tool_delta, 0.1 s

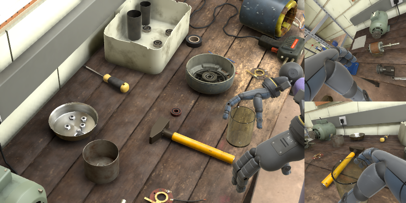R 299 1036 1077, -28 68 -68, -94 -4 34, 83, tips 17 -12 104, 26 92 107, 7 92 107. L 231 735 612, 0 100 0, 94 0 33, 83, tips 17 11 104, 26 -92 107, 7 -92 107. Camera 1110, 2 67 74, 100 -3 0

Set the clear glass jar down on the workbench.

R497500471t500500500i500501500m500500500 L500500500500500500500
